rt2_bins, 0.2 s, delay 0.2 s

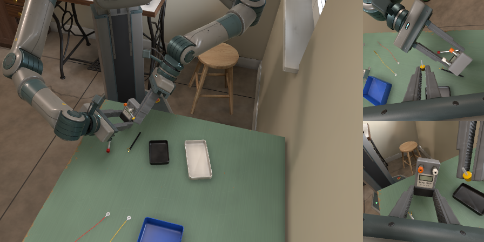R 601 -147 101, -46 66 -60, 89 40 -24, 48. L 677 -114 172, 20 -61 -76, -92 16 -37, 10. Camera 1346 -274 918, -61 29 -74, 36 93 6

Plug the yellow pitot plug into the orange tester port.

0 128 128 128 128 128 128 179 122 120 135 143 89 86 255
